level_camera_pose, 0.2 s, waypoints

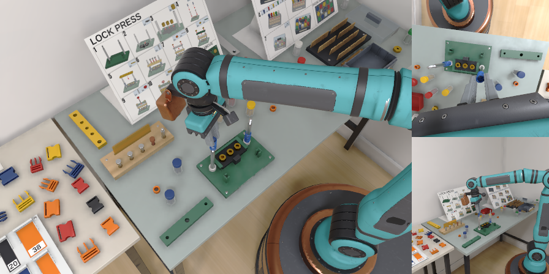R 17 768 484, 17 98 -10, -49 0 -87, 18. Camera 949, 0 84 54, 100 0 0
R504692371517598490451500413018

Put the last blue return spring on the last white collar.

R504697371517598490451500413000
